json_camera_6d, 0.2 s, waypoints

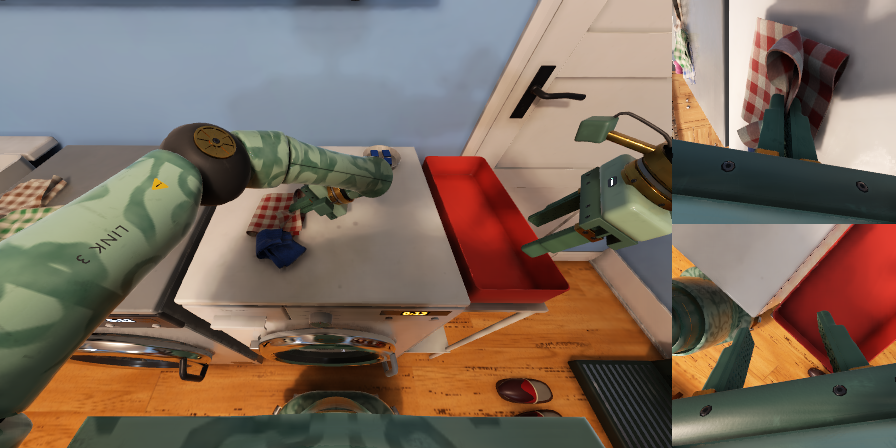R 314 14 350, -25 45 86, 58 -64 51, 61. L -100 -37 558, -81 28 52, 57 57 59, 3. Base. Head 0 52. Camera 1298, 0 -62 -78
{"right": {"position": [0.314, 0.014, 0.350], "rotation": [-0.777, -0.620, 0.103, 0.578, -0.640, 0.506], "gripper": 0.061}, "left": {"position": [-0.100, -0.037, 0.558], "rotation": [0.132, -0.770, 0.624, 0.573, 0.573, 0.586], "gripper": 0.003}, "base": [0.000, 0.000, 0.000], "head": [0.001, 0.902]}

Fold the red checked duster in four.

{"right": {"position": [0.314, 0.014, 0.349], "rotation": [-0.777, -0.620, 0.107, 0.580, -0.640, 0.503], "gripper": 0.061}, "left": {"position": [-0.100, -0.038, 0.559], "rotation": [0.132, -0.770, 0.625, 0.573, 0.573, 0.585], "gripper": 0.013}, "base": [0.000, 0.000, 0.000], "head": [0.004, 0.902]}
